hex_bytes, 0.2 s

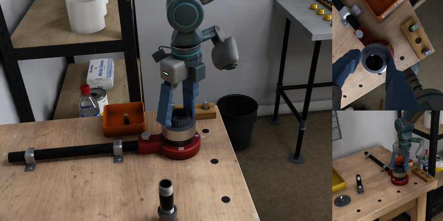R 26 500 745, 1 100 0, 75 0 66, 65. Camera 594, -3 55 83, 100 5 0

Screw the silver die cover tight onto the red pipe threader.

8417D7805800802598B93
